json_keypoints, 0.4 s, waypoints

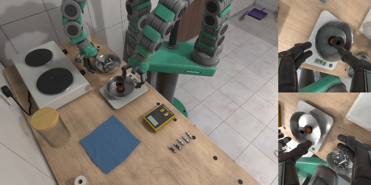R 386 -379 128, 9 34 -94, -25 -90 -35, 60, tips 0 -39 145, 12 38 147, -12 38 147. L 427 -209 115, 11 -33 -94, -32 -90 28, 59, tips 0 39 146, 12 -38 147, -12 -37 147. Camera 1032 -94 796, -62 -8 -78, -12 99 0
{"right": {"points": [375.8, -420.0, 240.2, 396.3, -343.1, 141.8, 376.1, -415.0, 113.8], "thumb": [0.0, -39.0, 145.4], "index": [11.5, 37.9, 146.8], "middle": [-11.5, 37.9, 146.8]}, "left": {"points": [414.4, -169.0, 227.2, 414.5, -244.8, 126.0, 440.1, -173.2, 103.5], "thumb": [0.0, 38.8, 145.6], "index": [11.5, -37.8, 146.9], "middle": [-11.5, -37.4, 147.2]}}

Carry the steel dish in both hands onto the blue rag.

{"right": {"points": [384.7, -394.5, 214.9, 405.8, -318.7, 115.9, 385.5, -391.0, 88.5], "thumb": [0.0, -38.8, 145.4], "index": [11.5, 38.2, 146.8], "middle": [-11.5, 38.2, 146.8]}, "left": {"points": [423.2, -138.8, 212.4, 422.3, -219.5, 115.0, 442.4, -147.3, 87.7], "thumb": [0.0, 39.0, 145.6], "index": [11.5, -37.6, 146.9], "middle": [-11.5, -37.3, 147.2]}}
